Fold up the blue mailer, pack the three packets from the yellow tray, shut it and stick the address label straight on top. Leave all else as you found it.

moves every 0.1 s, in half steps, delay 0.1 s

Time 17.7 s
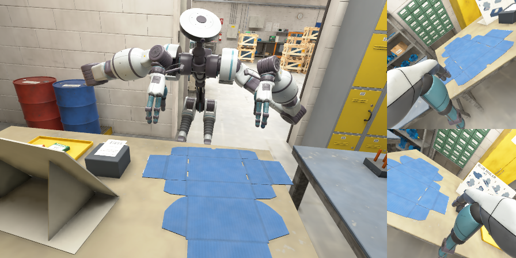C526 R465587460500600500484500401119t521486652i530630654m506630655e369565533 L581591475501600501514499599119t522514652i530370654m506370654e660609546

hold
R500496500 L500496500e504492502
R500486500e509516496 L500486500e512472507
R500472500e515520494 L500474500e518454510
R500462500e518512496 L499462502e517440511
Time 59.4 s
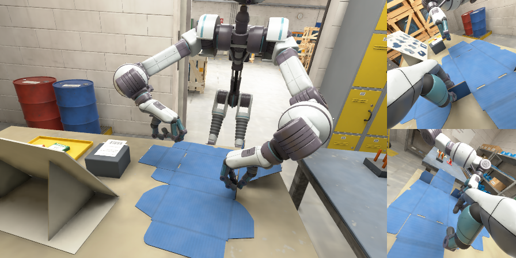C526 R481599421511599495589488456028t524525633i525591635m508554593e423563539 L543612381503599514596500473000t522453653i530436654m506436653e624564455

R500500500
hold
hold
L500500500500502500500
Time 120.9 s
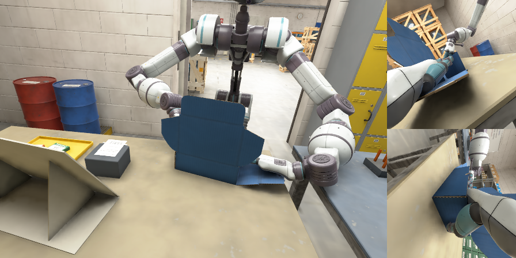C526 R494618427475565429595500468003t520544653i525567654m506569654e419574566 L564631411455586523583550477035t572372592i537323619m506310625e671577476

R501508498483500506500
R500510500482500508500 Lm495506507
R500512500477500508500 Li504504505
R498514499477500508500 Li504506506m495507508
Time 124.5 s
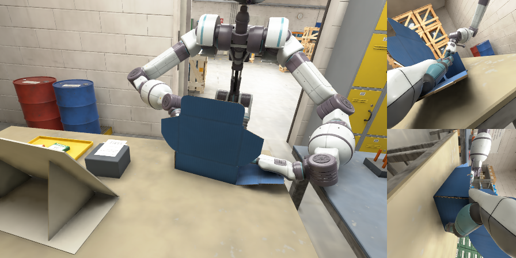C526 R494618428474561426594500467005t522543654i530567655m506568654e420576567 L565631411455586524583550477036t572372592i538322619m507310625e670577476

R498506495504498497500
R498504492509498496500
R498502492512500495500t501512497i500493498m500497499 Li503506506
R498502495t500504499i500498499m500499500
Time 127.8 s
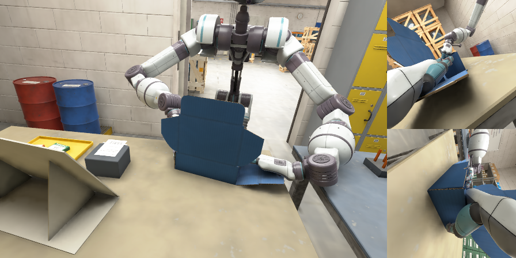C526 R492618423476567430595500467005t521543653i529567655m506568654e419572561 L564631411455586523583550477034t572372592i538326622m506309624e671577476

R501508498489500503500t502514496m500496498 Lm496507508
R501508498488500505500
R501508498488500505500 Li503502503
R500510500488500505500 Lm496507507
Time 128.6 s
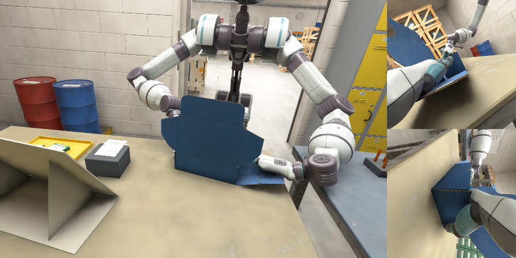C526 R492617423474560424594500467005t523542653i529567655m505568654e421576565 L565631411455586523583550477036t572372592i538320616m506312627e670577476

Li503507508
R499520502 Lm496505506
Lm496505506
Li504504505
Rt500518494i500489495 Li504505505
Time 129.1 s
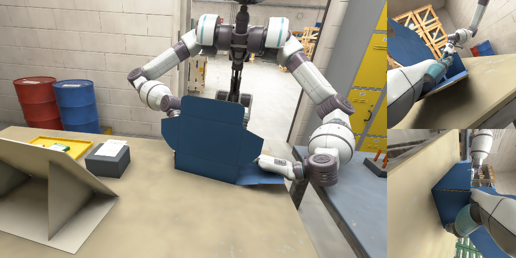C526 R492617423473559424594500467005t523542653i529567655m505568654e421576565 L564631411455586523583550477036t572372592i538321618m506309625e670577476

R497516496492498502500t502528489i500483492m501493497 Li504504504m496506507
R495510493504498497500t502532487i499480491m501491496
R493504492512498495500t503533487i499479491m501491496 Li503505505
R491500491517498494500t502525491i500484493m500493497e481456471
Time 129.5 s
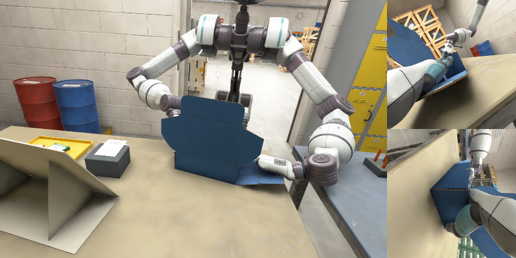C526 R492618423475565428594500467003t521544653i527567654m506567653e419572562 L564631411455586523583550477036t572372592i538323620m506309624e671577476

R491498491512498495500t502508498i503494498m500497499e487466479
Rt500499500i501500500m500499500 Li503504504
Rt500499500m501500500 Li503504504
Rt500499500i500500499m500501500 Lm496507508
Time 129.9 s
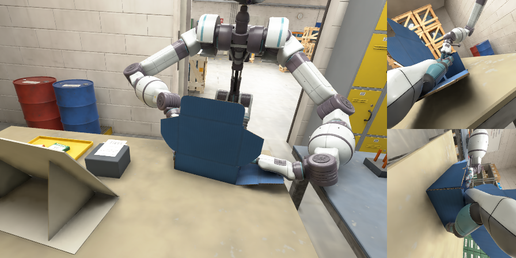C526 R492617423477569431595500468007t522542653i530569655m506569654e418568559 L564631411455586523583550476035t572372592i538325621m506309624e671577476

Rt500499500i500500499 Li503504504
Rt500497500i499501499m500502499 Li503503504
Lm496508508
Li503502503
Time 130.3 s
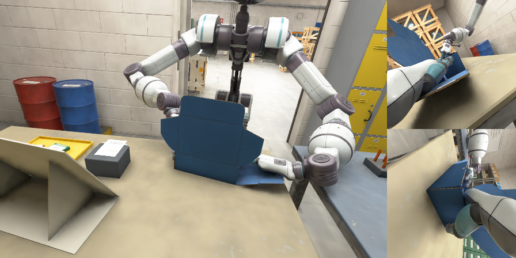C526 R491617422477569431595500468012t522540653i530571655m506572654e418568559 L564631411455586523583550476035t572372592i538324620m506310626e670577476

Rt500501499 Li503502502m496507507
R499504497504500497500t500502500i500499499 Li503502503m496506506
R499502502515498490500 Lm496506506
R499502506524496481500
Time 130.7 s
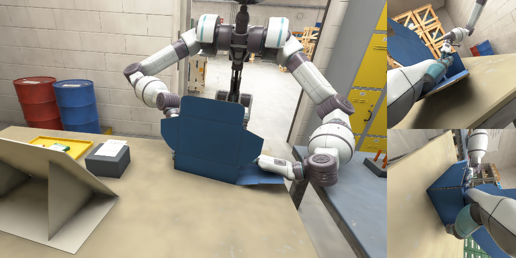C526 R491617423479572434595499468011t522541653i530571654m506572653e417567558 L564631411455586523583550477035t572372592i538320616m506313628e670577476

R498502508530496478500 Li503504504m496506506
R500504509533494477500i501499500 Li503504505
R499502506533494477500 Lm495505505
R498504508534494475500 Li503505506m495504505
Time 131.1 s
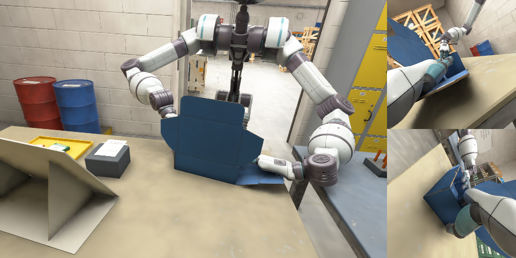C526 R492618426493587451595491470011t522541653i530572654m506572653e415561554 L564631411455586523583550477035t572372592i538319615m507314629e670577476

R498504508534496475500i500498500m500499500 Li503506507
R498504508532496474500 Lm495504505
R501504507531494476500m499498500 Li503505506m495503504
R499506506531494476500 Li503506506
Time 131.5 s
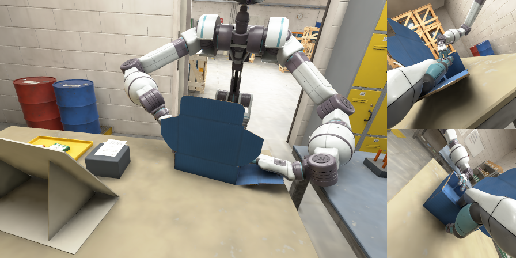C526 R493618429510595471594481471011t522541653i530571655m506573654e417561550 L564631411455586523583550477036t572372592i537321618m506311626e670577476

R499506506533494477500i499498499m500498499 Lm495504505
R499508506530496478500 Li503506506
R499504502521498487500 Li504505505
Ri500498499m500498499 Li504505505
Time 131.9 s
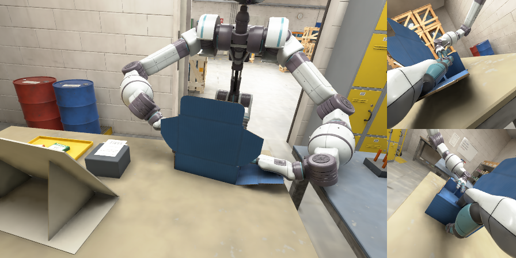C526 R494619431524597491591474469010t522541653i530571654m506572654e420564546 L564631411455586523583550476035t572372592i537324621m506308623e671577476

Li504504504m495507508
R498504499500500500500t499502500i501500500m500501501 Li503503503
Rt499506500i500501500m500502501 Lm495508509
Li503502503m495508509
Rt500501500
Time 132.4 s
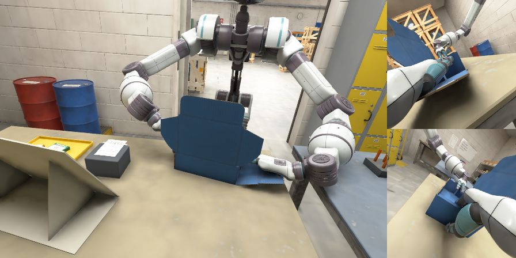C526 R494619432525597492591474469009t522544654i530573654m505573654e420564545 L564631411455586523583550476035t572372592i538325621m506309624e670577476

Rt501511496i500492497m501495498
Rt502522491i500484494m501491496
Rt504531486i499479491m501489495
Rt503529487i499480492 Li503504504m495508508
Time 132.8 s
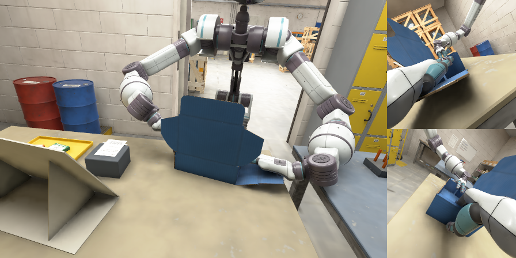C526 R493619432524597491591474469004t522547652i529571654m506572654e420564545 L564631411455586523583550476035t572372592i538323620m506310625e670577476

hold
R497502496498500492500 Li503503504
R495504497495500484500 Li503503504m496506507
R494504499493500480500 Li503503504m496506507
R494504499493500480500e504522518 Lm496506507
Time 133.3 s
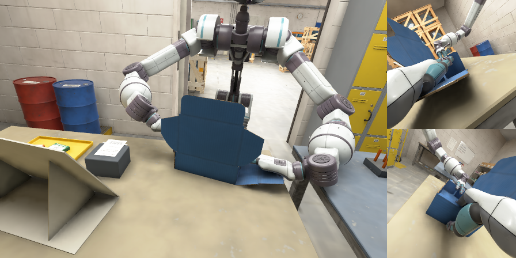C526 R493619432531595490590467470004t522547652i530571654m506572654e421567548 L564631411455586523583550477035t572372592i538322618m506312627e670577476

R492500498492500477500 Lm495505506
R492500498492500477500
R492500498495498488500
R495500497500498500500
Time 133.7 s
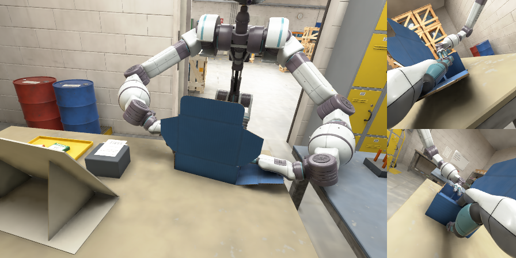C526 R494619432538592487586460470005t522545652i530570653m506570653e421568549 L565631411455586523583550476036t572372592i538322618m506309624e671577476

R497500496503498506500
R502500496504498509500 Li503505505
R502500496505498512500 Lm496507508
R502502496506498515500e495476484 Li503505505
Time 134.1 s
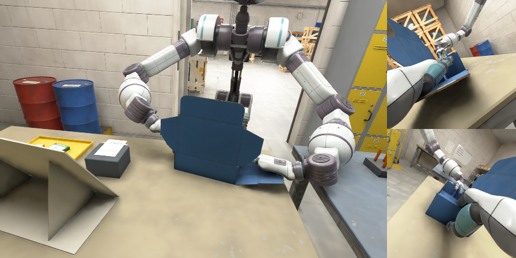C526 R493619432529595490590469469004t522546652i530570654m506571654e420565546 L564631411455586523583550476036t572372592i538323620m506309625e671577476

R505504496506500517500 Lm496508508
R505504496507500520500 Lm496508509
R505506496507500520500 Lm496508508
R505508496508500523500
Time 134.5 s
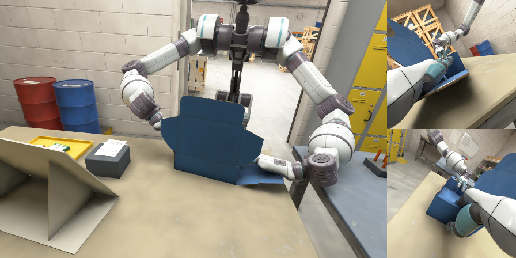C526 R494619431516599495593483468004t522546652i530569653m506571653e420560542 L564631411455586523583550476035t572372592i538324620m506311626e670577476

R505510496508500523500 Lm496507508
R505512496508498523500 Lm496506507
R505514496510498524500 Lm496506507
R505516496509500525500 Lm496506507
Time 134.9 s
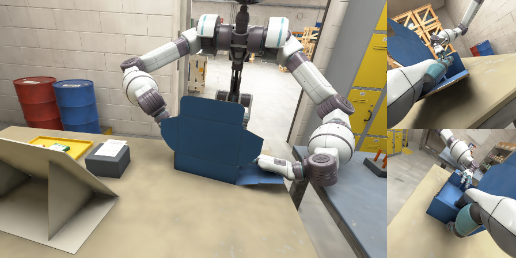C526 R494619431501600499595499468003t522546652i530569653m506570652e421556535 L564631411455586523583550476034t572372592i538324620m506311626e670577476

R505518496509500525500
R505520496508500523500t504531487i499484493m500494498
R502520496507500516500
Re503492490 Li502503504
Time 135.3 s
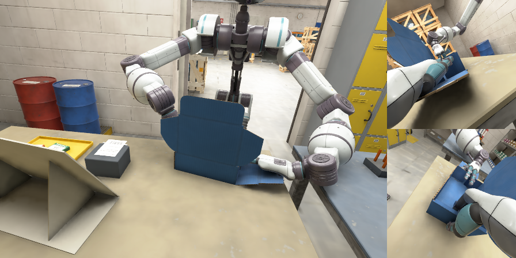C526 R495619431485599504593515468003t522544653i530567652m506568651e424553530 L564631411455586523583550477035t572372592i538324620m506309625e670577476

R496518498i499486495m500496499 Lm496508509
Li503502503
Rt503525491i500489496m500497499
Rt501508498i500496499m500499500 Lm496508508
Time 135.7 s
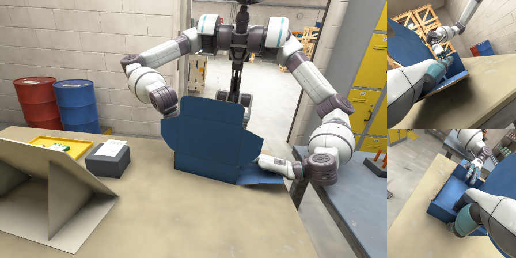C526 R495619431484599505593517468004t521544653i530567652m506568652e424551529 L564631411455586523583550477036t572372592i537321618m506310626e670576476

Rt500499500i501500500m501500500 Li503503504
Ri500501500m500501500
Rm500501500 Li503504504m496506506
Rt500500499i500502500m500501500 Li503505506m496506506
Rt500499499i500503500m500503500 Li504506507m496504505
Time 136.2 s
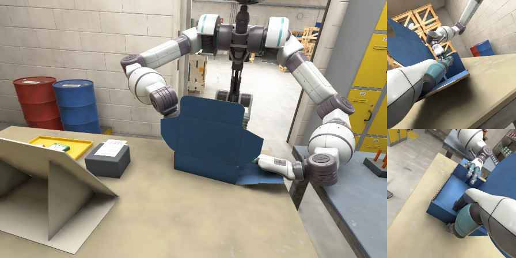C526 R495620431484599506593517468007t521541653i530568652m506570652e424552529 L564631411455586524584550477035t572372592i536320617m506313629e670576476

Ri500503500 Li505506507m496503504
R496512498500498500500t500498500i500504501m500503500 Lm496503504
R496506500496498491500t500497500i500506501 Li506506506
R493500501494500483500t500496500i500509502m500502500 Li506505504m495504505
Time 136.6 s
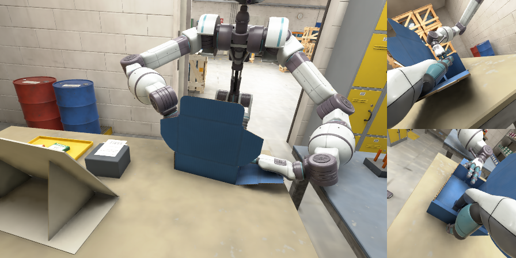C526 R495620431484599505593516469011t521540653i530569651m506573652e423552530 L564630411455586524583550477035t572372592i536322619m507311627e670576476

R493496501492500477500t500496501i500514503m500505502 Li506506505
R494494499494500478500i500513503m500506502 Li506505504m494505505
R497498496496500486500i500507502 Li506506504
Ri500499500m500503501
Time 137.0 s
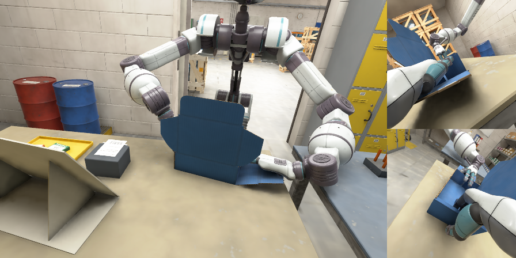C526 R494619432499600501595501468026t521535653i530584655m506578653e421555536 L564630411455586524583550477035t572372592i536323620m507311627e670576476

Ri500495500 Li506503501
R499502497 Li504501500
Ri500498500 Li503500499
Li501500499
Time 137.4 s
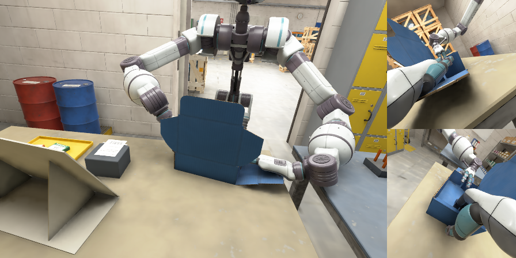C526 R494619431500600500595500468025t521535654i530581655m506580654e421555536 L565631411455586523583550476035t572372592i541324619m505310625e670577476

R501504498 Li501499499
R500502500 Li500498499m497506507
R500502500 Li499503505
Li498505507m498506508
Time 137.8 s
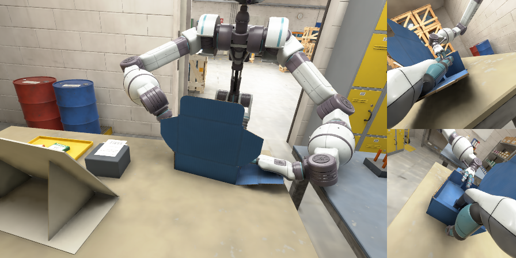C526 R494619432500600500595500468025t521535654i530580655m506580654e421555536 L565631411455586523583550476037t572372592i542320615m505309624e671577476

Li497506507m498507508
Li498503504m498508509
R499484497499500497500 Li499503504m498509510
R497448496
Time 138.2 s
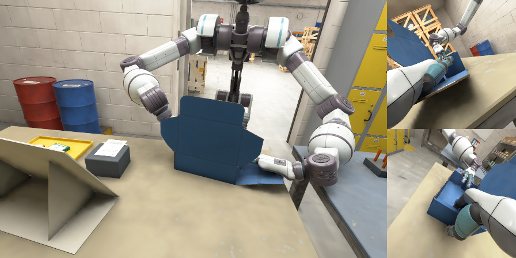C526 R494618432500600500595500468025t521535654i530580655m506580654e421555536 L564631411455586523583550476035t572372592i537323619m505310625e671577476

R496418495497500496500t500499500i500501500m500501501e483466502 Lm498507508
R495412497498500495500e483464502 Li500504505
R486430504497500489500t500501500i500499500e481478517 Li501504505
R469458510495500481500t500501500i500499500m500499500e479496539 Li501504504m498508509
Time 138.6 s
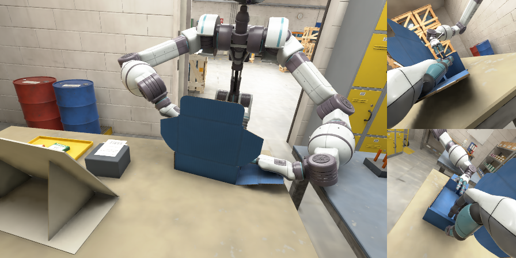C526 R493602432503600498595496468026t521535654i530581655m506581655e417549538 L565631411455586523583550476035t572372592i536324620m506310625e671577476

R467484514495500481500 Li502503503
Li503502503
R496502500 Li503503503
Li503502502m497507508
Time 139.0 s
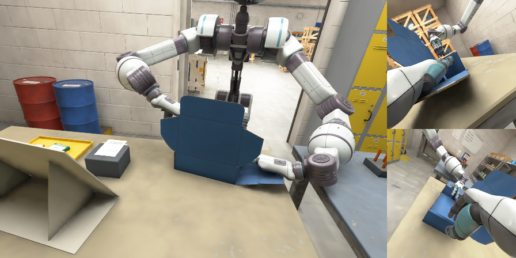C526 R489598434513599494594486468024t521536654i530580655m506580655e414549544 L564631411455586523583550476035t572372592i536323620m507311626e671577476

hold
Li502502502m496507508
Li502502503
hold
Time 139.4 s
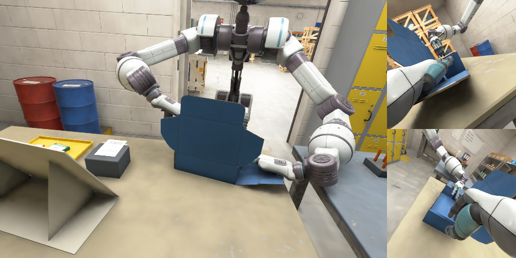C526 R489598434513599495594486468024t521536654i530580655m506580655e414549544 L564631411455586523583550476035t572372592i537324621m507310625e671577476

R500506496 Li502502503
R500516496501500498500 Li502502503
R499524497
R499528497 Li502502503
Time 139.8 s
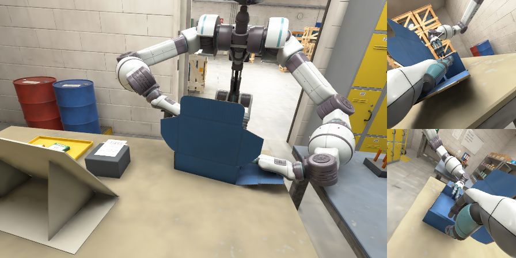C526 R489599434513599495594486468024t521536654i530580655m506580655e415551544 L564631411455586523583550476036t572372592i537321618m507310626e671577476

R499526497 Li503504505
R499528497 Li503505506m496508508
R499534497m499502501 Li503507507
hold
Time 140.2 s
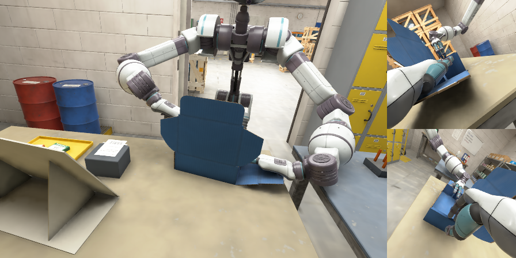C526 R490602434514599494594485468023t521536654i530579654m506579653e415552544 L565630411455586523583550477035t572372592i537321618m506312628e670577476

R496532498i500501500 Li503504504
Rm500504503
Ri500502501 Li504502502
Rm500504504 Li504502502
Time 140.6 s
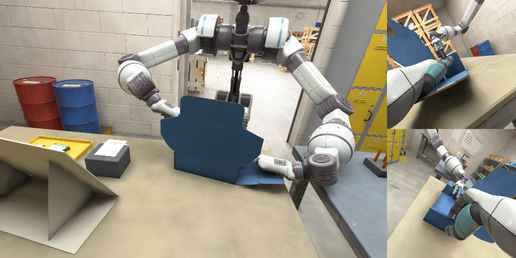C526 R490602434515599494594484468023t521535654i530579654m506579652e415552545 L565631411455586523584550477034t572372592i537323620m506312627e670577476

hold
Ri500502501m499505505 Lm496505506
hold
Rm499505505 Lm497505506
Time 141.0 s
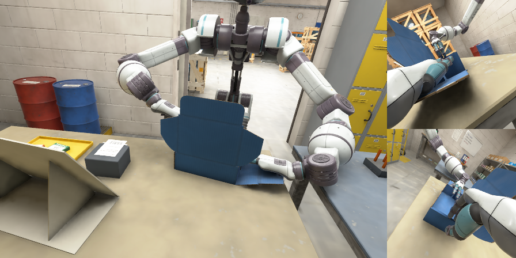C526 R490602434515599493593484468024t521535654i530580655m506579653e415552545 L565631411455586523584550477035t572372592i538323620m506311626e670577476

Ri501502500 L501520498m497505506
R497528496m499506505 L506492497
R496522495 L514458492m497506507e524468490
Ri500500499 L529438481498500492500
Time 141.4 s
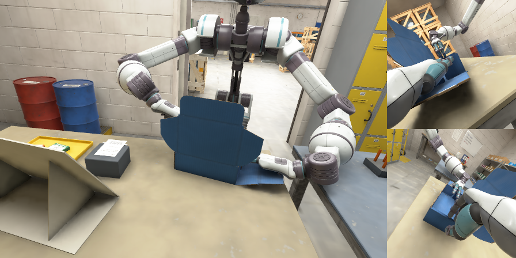C526 R490602434515599494594484469024t521535654i530582655m506578653e415552545 L566628411457587524585548477032t572372592i540325622m503315631e673575476

Ri499499500m499508506 L543432471496500495500i498498498m501499498
Rm499508505 L561448463496500495500i497498498m503496495
R497524496 L572458453493500496500m503495494
Ri500499500 L578464449493502496500i499499499e523462492
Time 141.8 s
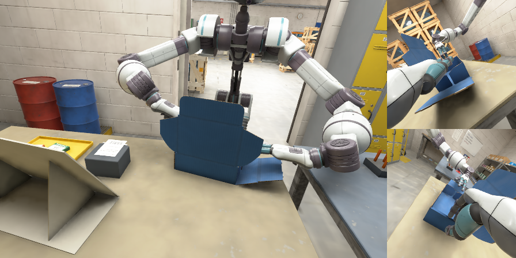C526 R489601434515599494594484469024t521535654i530581655m506579655e415552545 L578615404460589519586544475034t572372592i538323620m505312627e679567475

Rm499508504 L580468450494502494500e521460491
L579464448494500494500e519462490
Rm499509504 L580468450494500494500e516466491
L578466449493500496500e514468492
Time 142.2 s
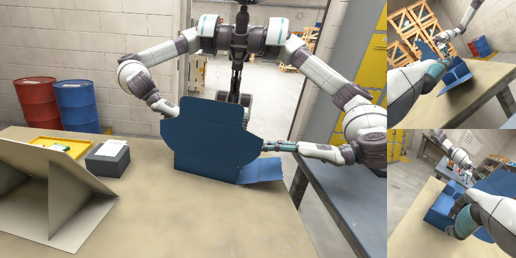C526 R489601434515599494594484469024t521535654i530580655m506579655e415552545 L595607395462591515587540472035t572372592i538323619m506311626e683559473

L574470454493500496500e509470491
L549482470
Rm499509504 L519496486
L498504495
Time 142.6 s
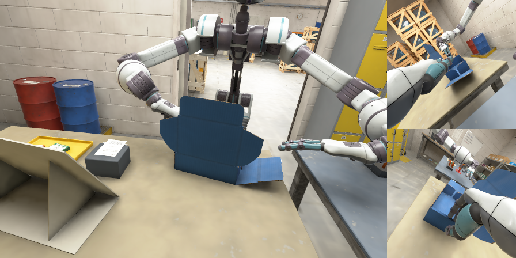C526 R489602434515599494594484469024t521535654i530580655m506580655e415552545 L606602389463592512588538471035t572372592i538323619m506311626e685555472

Rm499510504
hold
hold
L498506495
Rm498510504
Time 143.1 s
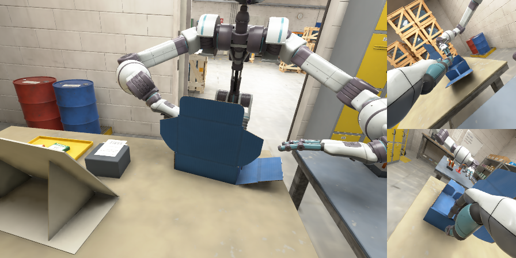C526 R489602434515599494594484469025t521535654i530580655m506580654e415552545 L606602389464592512588538471035t572372592i538323619m506311626e685555472

hold
L497504496
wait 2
Lt503502501i499501502
Lt519518511i497511512m500507507
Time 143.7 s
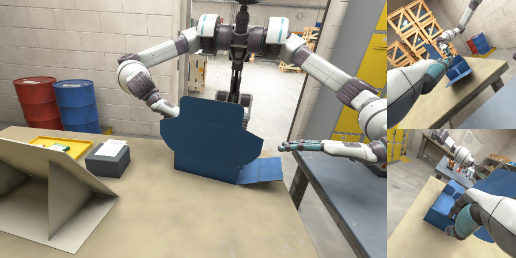C526 R489602434515599494594484469025t521535654i530580655m506580654e415552545 L605603388464592512588538471035t573372592i538323619m506311626e684555472

Lt527551532i495527524m500524519
Rm499510505 Lt506586552i494538528m500544526
Lt457607551i495535521m500545519
Lt431592530i497522511m500532510
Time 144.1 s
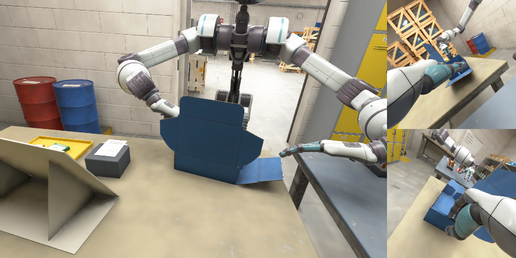C526 R489602434515599494594484469025t521535654i530580655m506580654e415552545 L605603388464593512588538471067t594437634i532354646m506345649e684555472

Lt440557508i499510504m500517503
Lt472527497
Lt490510497
L488504500t493501499i500503501m500503500
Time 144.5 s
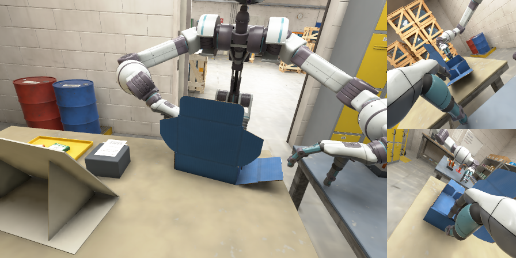C526 R489602434515599494594484469025t521535654i530580655m506580654e415552545 L605603388464592512588538471119t528512653i530370653m506370655e684555472

Rm499510506 L467504509
L447502517t496496501i500504501m500502500
L441502520t499496501m499500500
Rm498511505 L441502520t500490502i500505501m500502500e496504498
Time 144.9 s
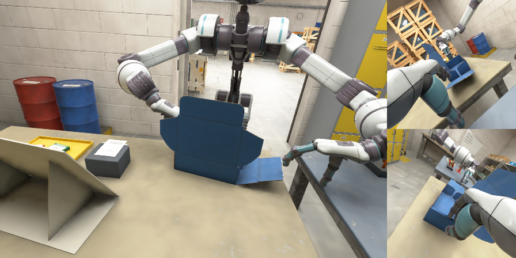C526 R489602434515599494594484469024t521535654i530580655m506580655e415552545 L598602391464593512588538471117t521510653i530374655m506372655e683557472

L442504518500500500500t500497500i500502500
L442502518t500497500i500505500m500504500
L441502520m500505500
L441502520t500496500i500504500
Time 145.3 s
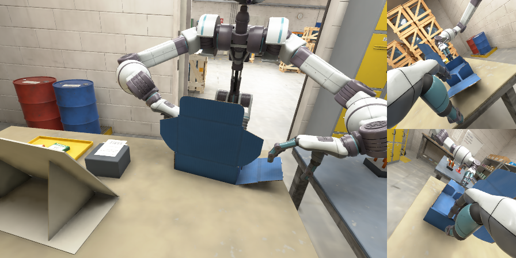C526 R489602434515599494594484469024t521535654i530580655m506580655e415552545 L586602396465593512588537471107t521504653i530379655m506375655e682559472

L439502519i500503500m500505500
Rm499511505 L442502518500498500500t500497500i500504500m500505500e487506495
L443502516t500497500i500504500m500505500e489504494
Rm499512505 L448502515t500501500i500504500m500505500e487506495
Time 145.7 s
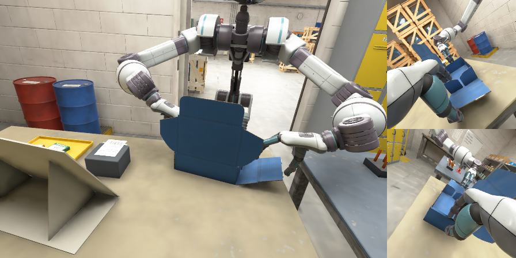C526 R489602434515599494594484469025t521535654i530580655m506580655e415552545 L574602400465593511588537472098t522501653i530384655m506381655e679560471

L458510514i500504500m500505500e486512497
L471510507501500503500i500504500m500505500e489508499
L485518503i500504500m500505500
L492518498503500504500i500504500m500505500
